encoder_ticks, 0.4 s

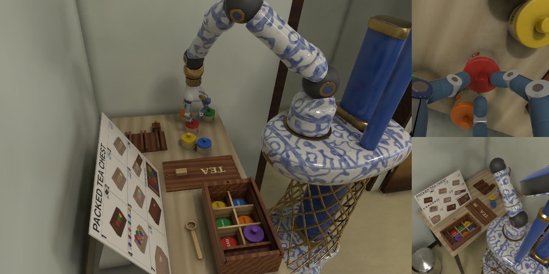R joints 18 47 -39 110 44 40 -69, 348 -327 77, -1 1 -100, 97 -26 -1, 29, tips 0 -23 146, 20 11 147, -20 11 146. Torso joints 570. Base. Camera 731 631 759, -34 -72 -60, -92 39 5
2257,2579,1610,3300,2552,2504,1262,29,0,-23,146,20,11,147,-20,11,146,570,0,0,2048

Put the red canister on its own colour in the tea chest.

2275,2601,1635,3297,2570,2480,1247,15,0,-14,146,13,7,147,-13,8,146,570,0,0,2048
